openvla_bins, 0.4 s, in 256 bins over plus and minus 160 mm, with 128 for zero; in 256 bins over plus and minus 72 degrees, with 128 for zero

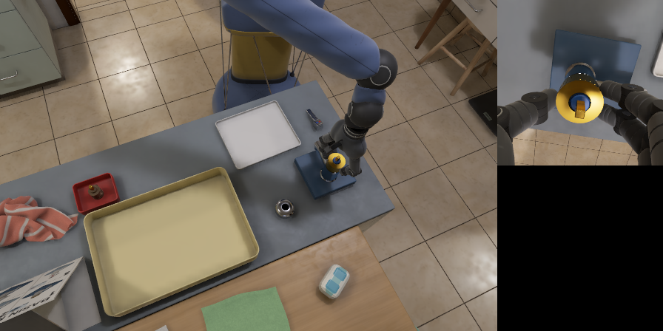R 262 -14 1059, -2 42 91, -49 -79 36, 45, tips 0 -36 177, 15 32 178, -15 31 178. Camera 1872, 4 -42 -90

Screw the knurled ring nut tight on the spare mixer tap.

127 129 128 126 159 193 50 128 127 128 128 128 128 128 129 128
